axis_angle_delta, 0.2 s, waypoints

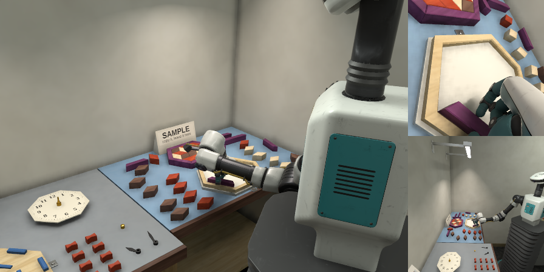R 391 -490 30, -13 4 -99, 3 -100 -5, 12, tips 16 28 106, 17 65 108, 6 45 63, -10 43 56, -22 41 51. Base. Camera 30 646 730, 33 -86 -39, -93 -37 2

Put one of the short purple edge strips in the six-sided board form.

position: 0.0 0.0 0.0; rotation: -0.86 0.47 -0.19 0.1; gripper: 1.8; thumb: 0.0 -0.3 0.1; index: -0.1 0.5 -0.1; middle: 0.0 -0.1 0.6; ring: 0.1 -0.3 0.5; little: 0.0 -0.2 0.5
base: 0.0 0.0 0.0
